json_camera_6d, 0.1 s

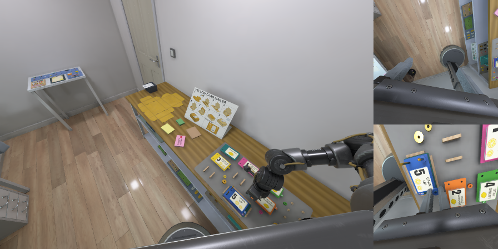R 329 357 646, 0 69 72, 76 -47 45, 15. L -501 60 289, 0 70 72, 99 -9 9, 110. Base. Head -7 46. Camera 819, 0 -70 -72
{"right": {"position": [0.329, 0.357, 0.646], "rotation": [-0.650, -0.549, 0.525, 0.760, -0.466, 0.452], "gripper": 0.015}, "left": {"position": [-0.501, 0.060, 0.289], "rotation": [-0.124, -0.713, 0.690, 0.992, -0.089, 0.086], "gripper": 0.110}, "base": [0.000, 0.000, 0.000], "head": [-0.124, 0.802]}

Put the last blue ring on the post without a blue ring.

{"right": {"position": [0.274, 0.347, 0.648], "rotation": [-0.648, -0.549, 0.528, 0.761, -0.465, 0.451], "gripper": 0.012}, "left": {"position": [-0.501, 0.060, 0.288], "rotation": [-0.124, -0.713, 0.690, 0.992, -0.090, 0.086], "gripper": 0.110}, "base": [0.000, 0.000, 0.000], "head": [-0.123, 0.802]}
